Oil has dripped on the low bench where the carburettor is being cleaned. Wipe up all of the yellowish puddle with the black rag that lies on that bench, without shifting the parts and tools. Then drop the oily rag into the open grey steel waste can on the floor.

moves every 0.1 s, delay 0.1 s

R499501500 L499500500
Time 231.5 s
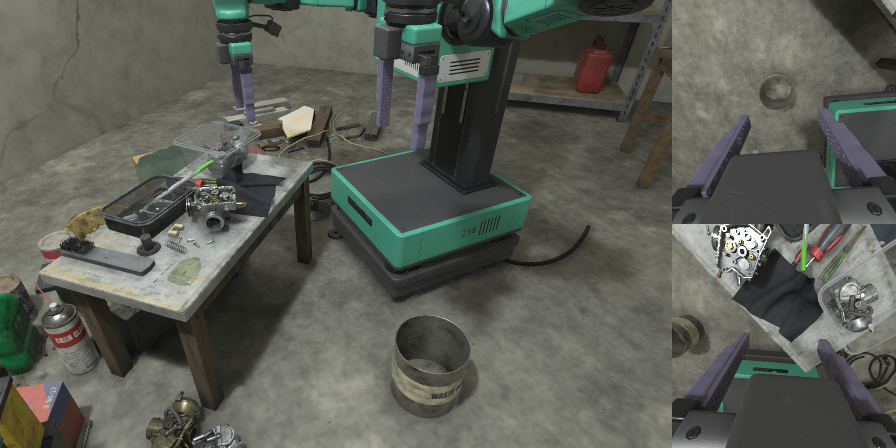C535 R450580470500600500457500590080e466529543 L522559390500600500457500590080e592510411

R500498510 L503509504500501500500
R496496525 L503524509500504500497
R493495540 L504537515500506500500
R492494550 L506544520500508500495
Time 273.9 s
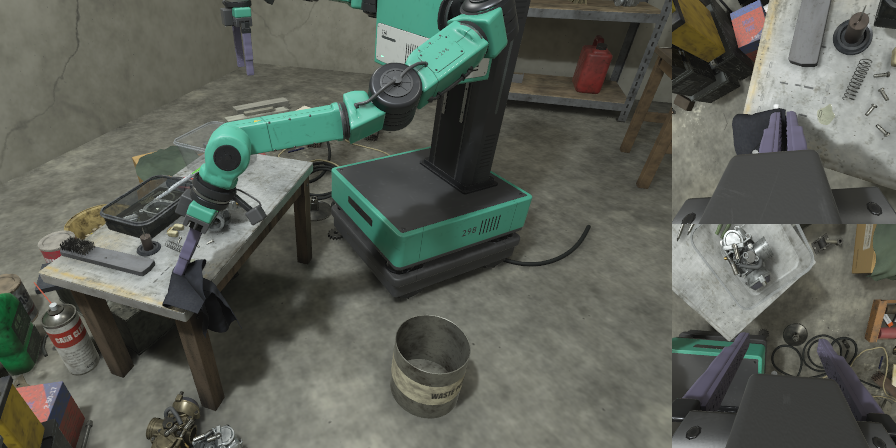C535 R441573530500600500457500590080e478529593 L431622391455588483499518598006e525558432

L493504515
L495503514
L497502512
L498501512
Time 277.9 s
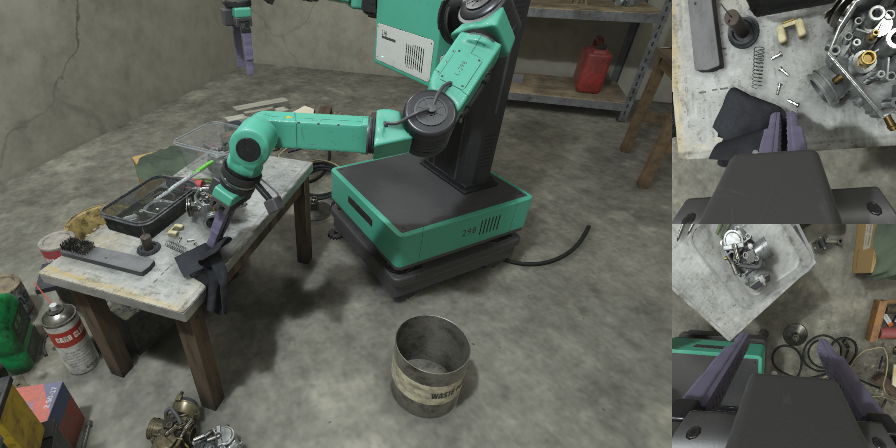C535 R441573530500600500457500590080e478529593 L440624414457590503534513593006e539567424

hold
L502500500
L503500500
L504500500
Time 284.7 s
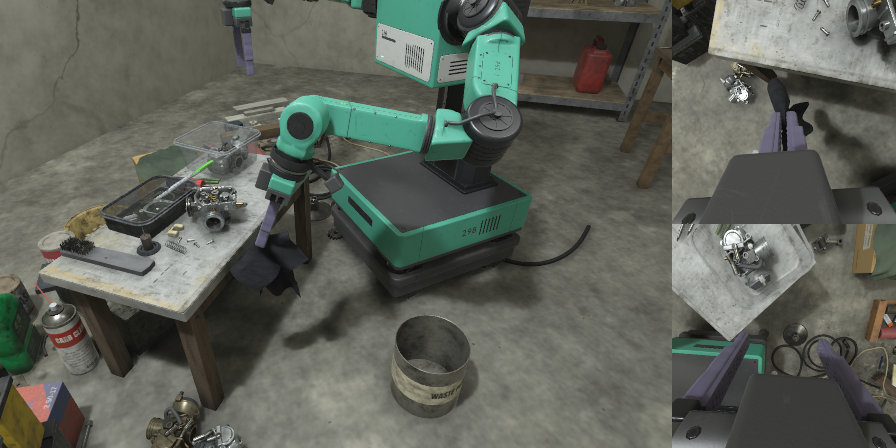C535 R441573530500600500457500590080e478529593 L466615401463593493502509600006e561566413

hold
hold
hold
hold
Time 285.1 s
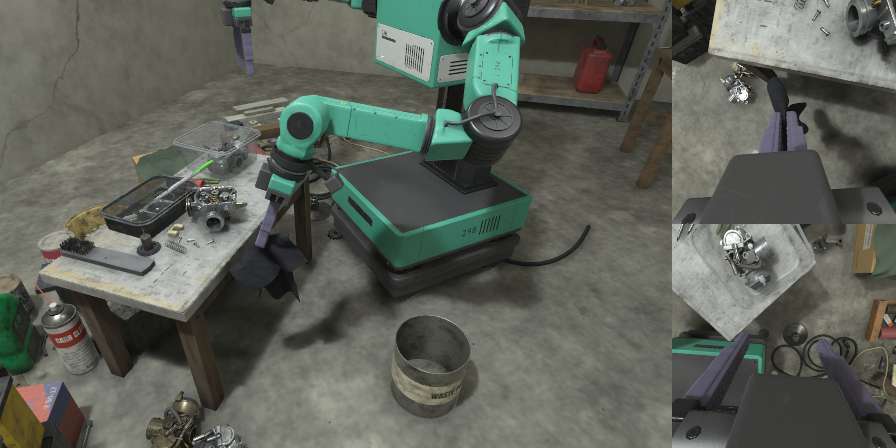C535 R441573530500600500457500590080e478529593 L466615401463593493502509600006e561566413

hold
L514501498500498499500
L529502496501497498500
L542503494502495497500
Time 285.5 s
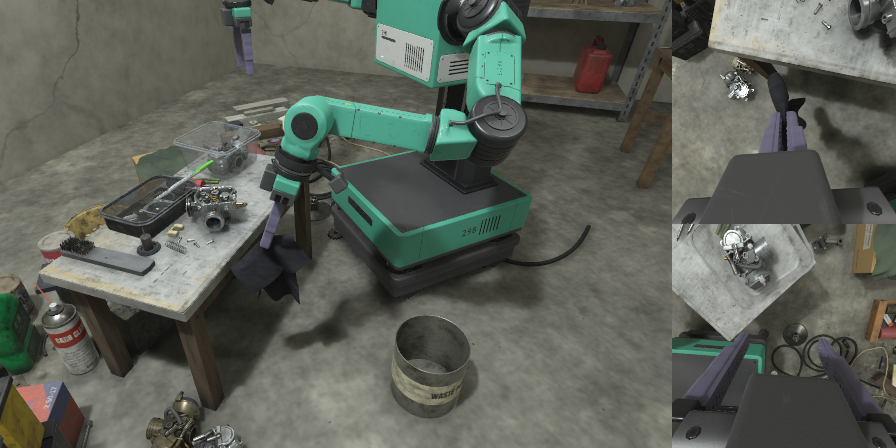C535 R441573530500600500457500590080e478529593 L470615401464593492501509600006e563566413

L551505493503494496500
L556506491503493496500
L558506491502493495500e546455489
L559505492502493495500
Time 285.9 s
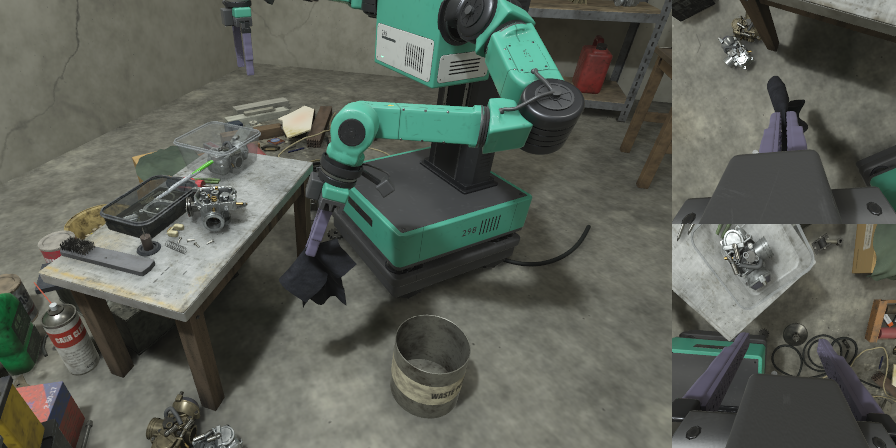C535 R441573530500600500457500590080e478529593 L491617398469595492492505600006e581558409

L559505492503493495500
L558505493503493495500
L558505492503493495500
L559505492503492495500
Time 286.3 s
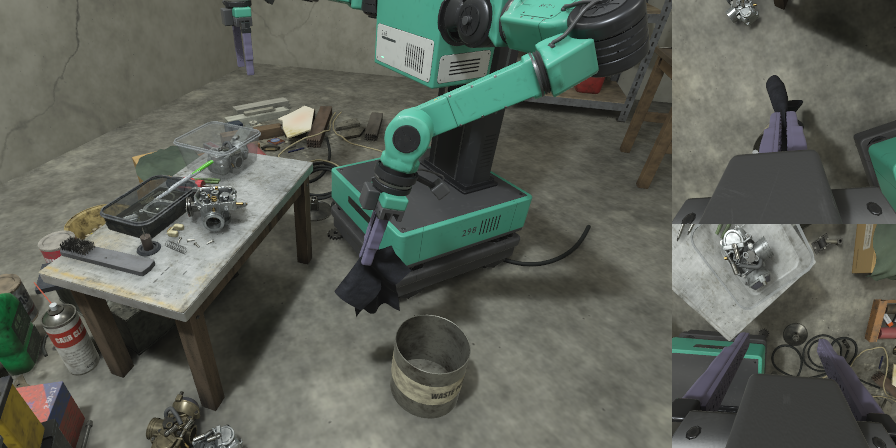C535 R441573530500600500457500590080e478529593 L516620395476597493482503598006e593528407

L557505491503492495500
L552511493503493495500
L544519494502494495500
L530528496
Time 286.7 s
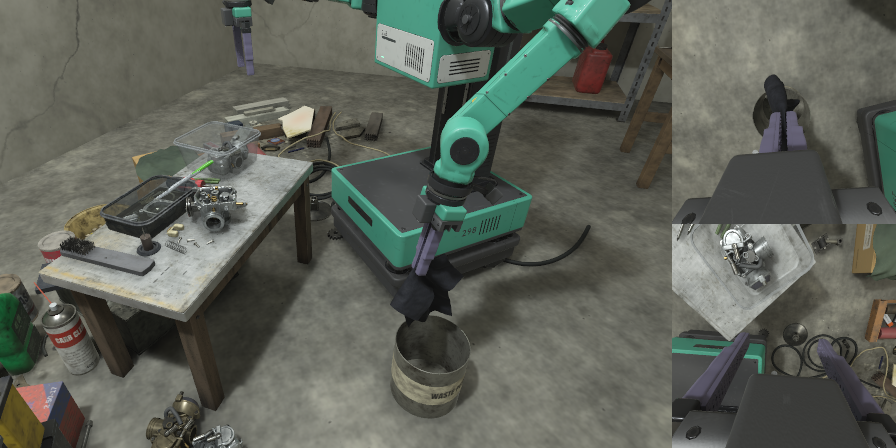C535 R441573530500600500457500590080e478529593 L539624392483598495472500596006e594509412

L517535498
L508539500
L502539500500500500500
L500539500
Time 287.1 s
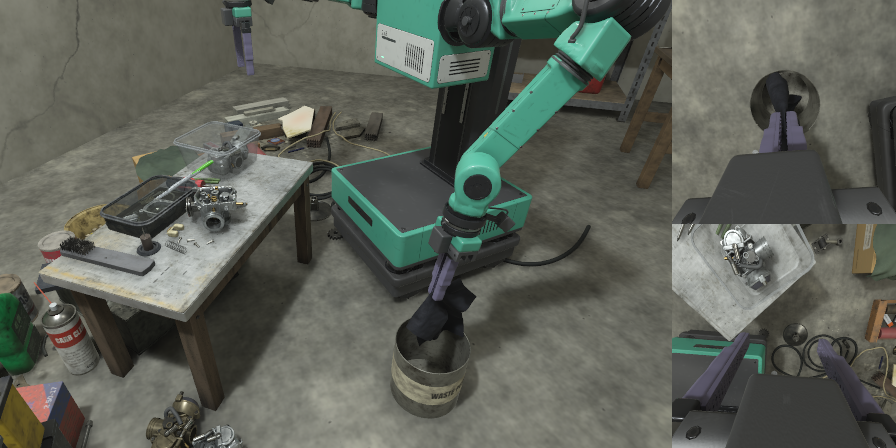C535 R441573530500600500457500590080e478529593 L546639391485599495470500595006e595517409

L500539500
L500538500
L500538500
L499539500
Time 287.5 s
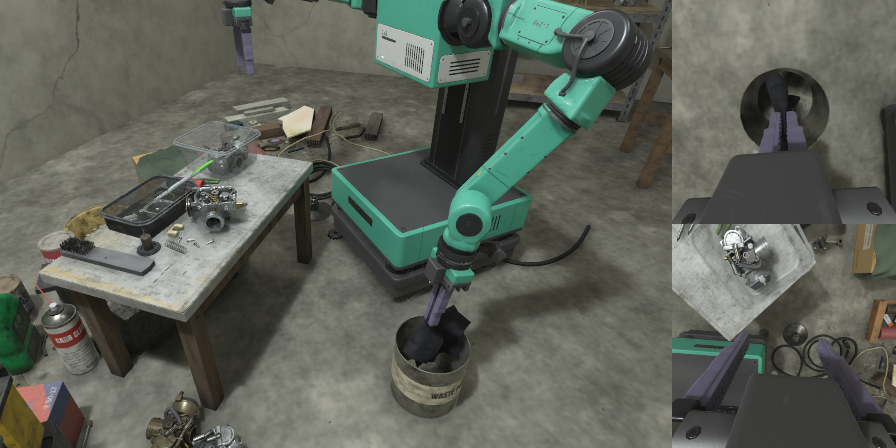C535 R441573530500600500457500590080e478529593 L546656391485599496470500595006e595534408

L499538500
L500534500
L500528500
L500516500
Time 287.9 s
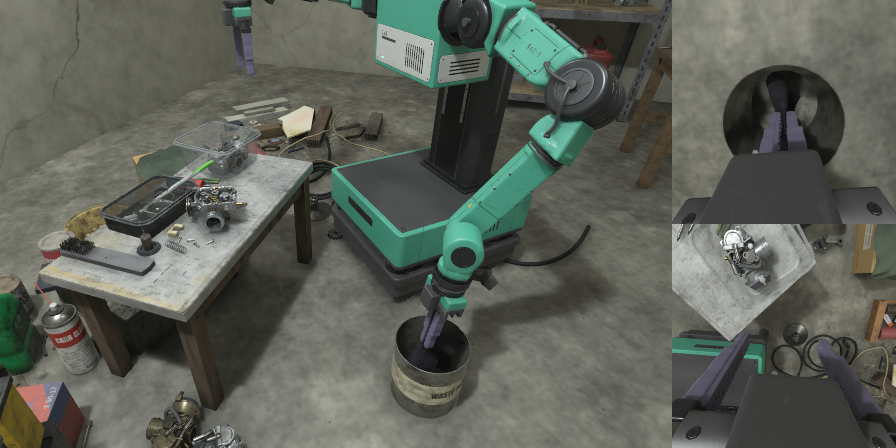C535 R441573530500600500457500590080e478529593 L546672391485599496470500595006e594550410

hold
hold
hold
hold
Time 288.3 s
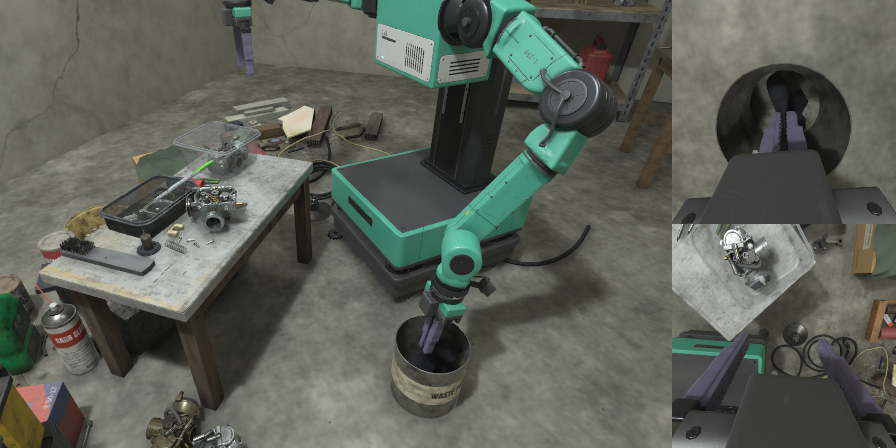C535 R441573530500600500457500590080e478529593 L546674391485599495470500595006e594554411

hold
L499499499
hold
hold
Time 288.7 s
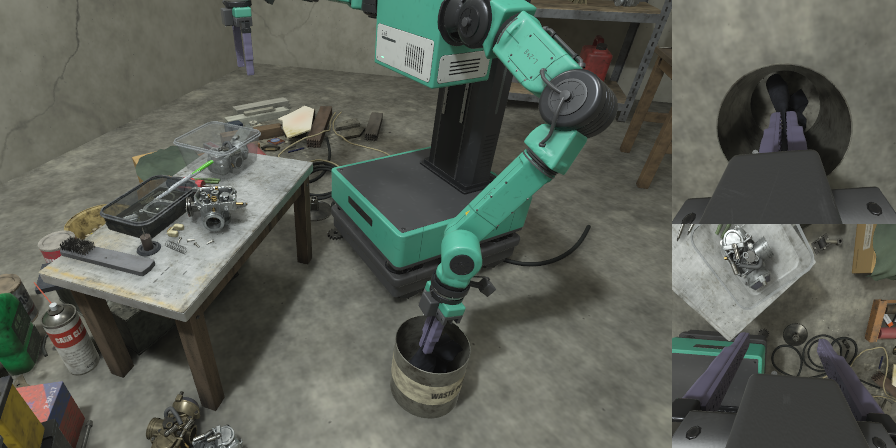C535 R441573530500600500457500590080e478529593 L545674391485599495470500595006e593554411

L500499500
hold
hold
hold
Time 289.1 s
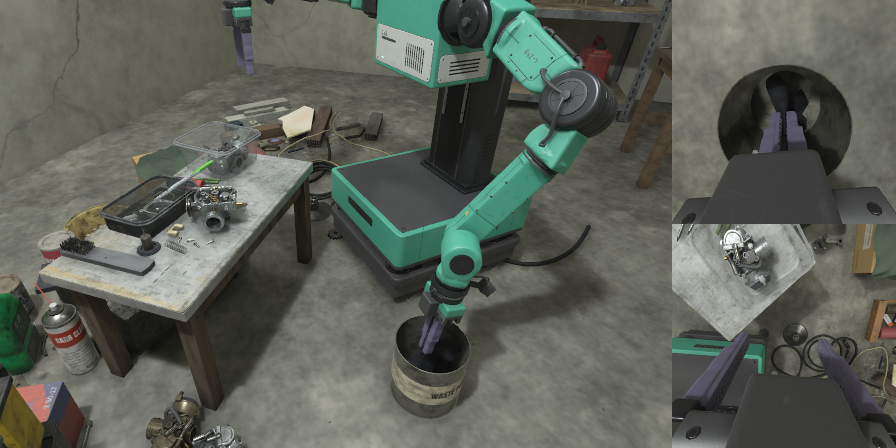C535 R441573530500600500457500590080e478529593 L545674391485599495470500595006e593554411

hold
hold
L500499500500500500540
hold
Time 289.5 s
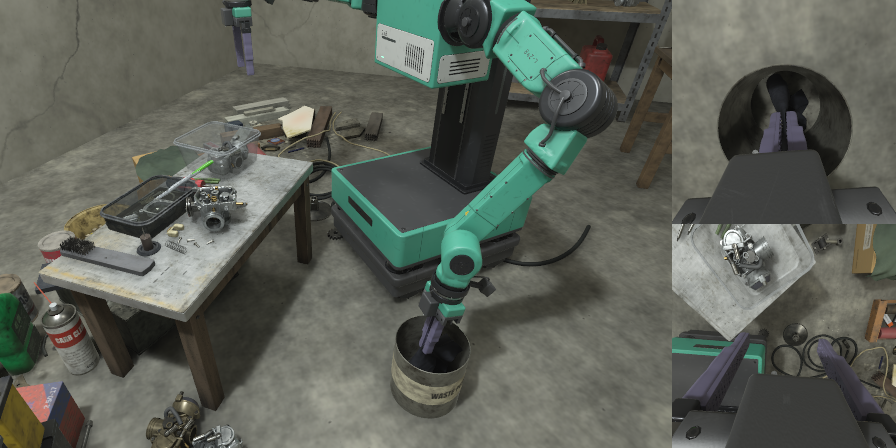C535 R441573530500600500457500590080e478529593 L545674391485599495470500595006e593554411

hold
hold
L500498500500500500504
L501491501
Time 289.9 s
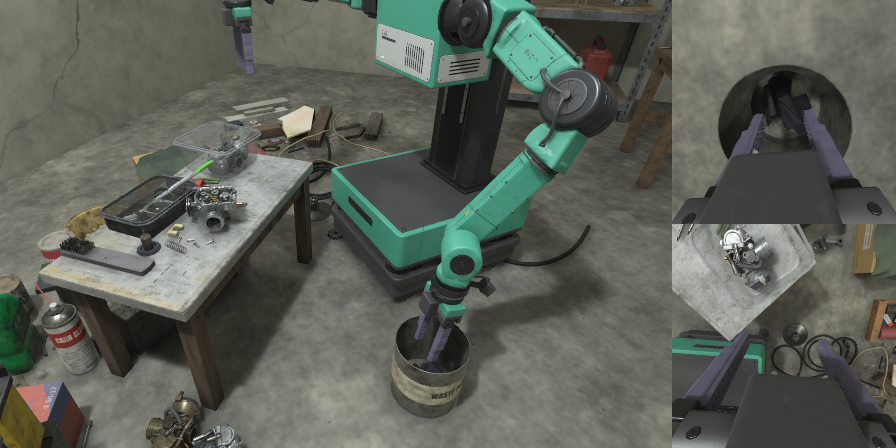C535 R441573530500600500457500590080e478529593 L545674390485599495470500595050e593554411

L503482502500500500508
L505471502
L506462502500500500509
L507455502
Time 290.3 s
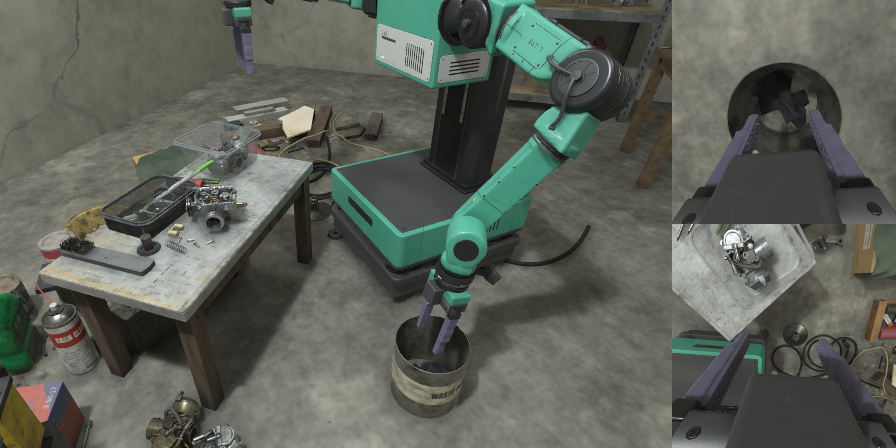C535 R441573530500600500457500590080e478529593 L547665391485599495470500595066e595547409

L507452503500500500509
L507453503
L506458503501500500504
L505467502
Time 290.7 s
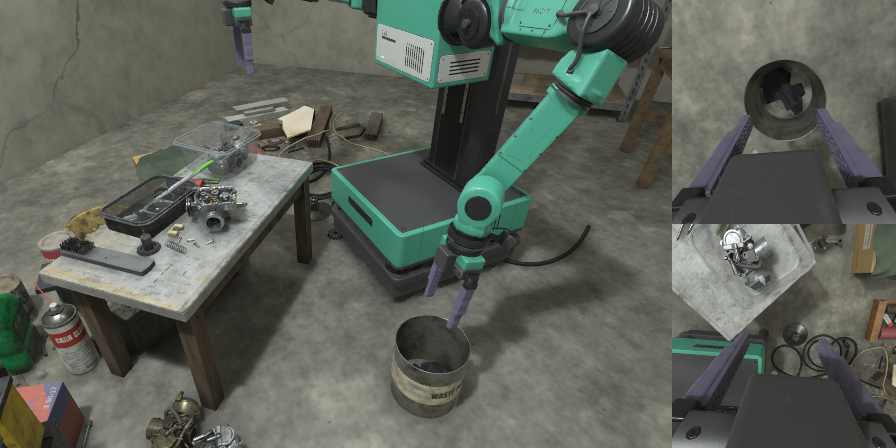C535 R441573530500600500457500590080e478529593 L550645392485599494470501595080e595525408

L504476502
L502487502
hold
hold
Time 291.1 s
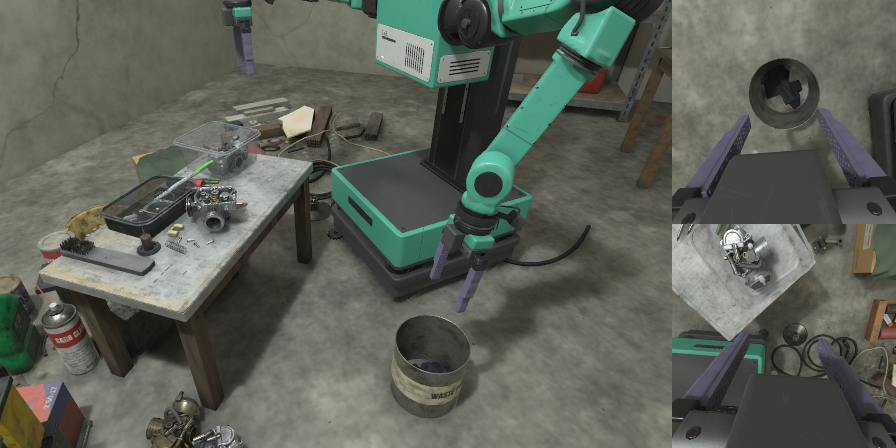C535 R441573530500600500457500590080e478529593 L551637392485599495470500595080e594513410

hold
hold
hold
hold
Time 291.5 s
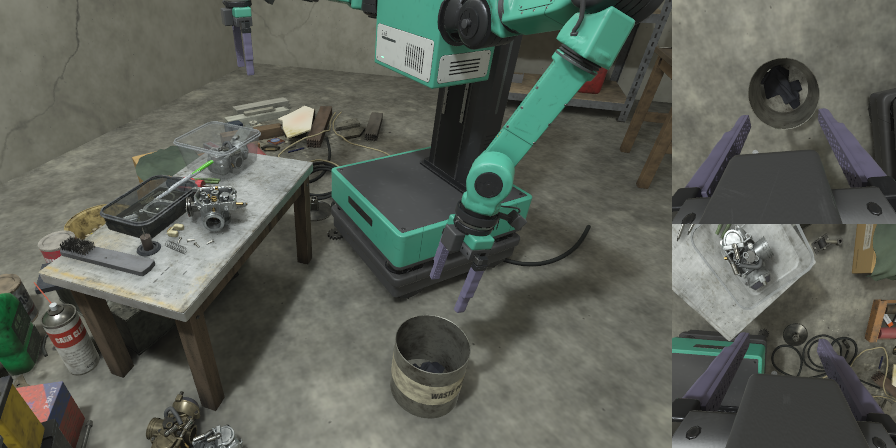C535 R441573530500600500457500590080e478529593 L551637392485599495470500595080e593513410

hold
hold
hold
hold
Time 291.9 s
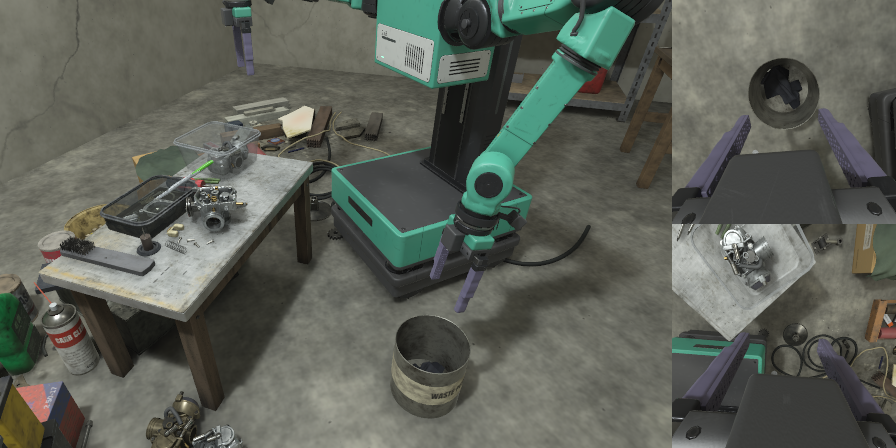C535 R441573530500600500457500590080e478529593 L551637392485599495470500595080e593513410

hold
hold
hold
hold
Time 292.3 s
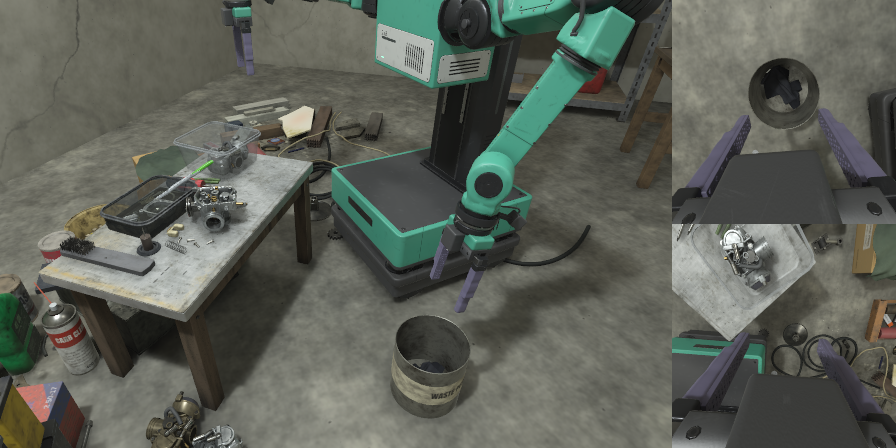C535 R441573530500600500457500590080e478529593 L551637392485599495470500595080e593513410

hold
hold
hold
hold
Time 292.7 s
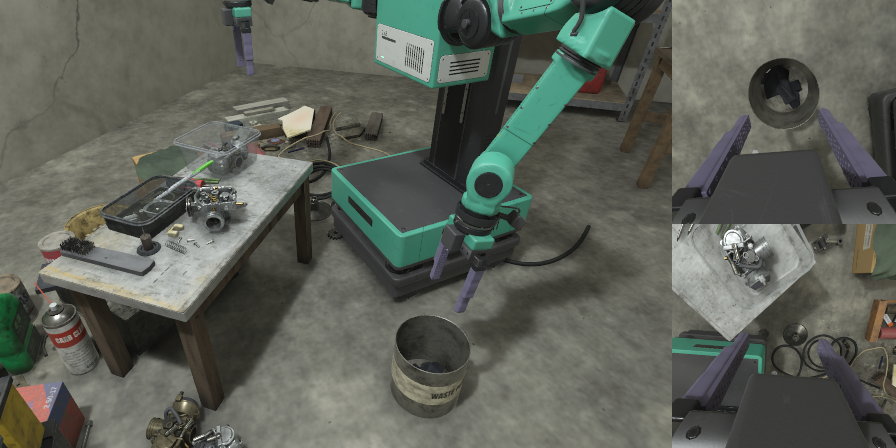C535 R441573530500600500457500590080e478529593 L551637392485599495470500595080e593513410

done
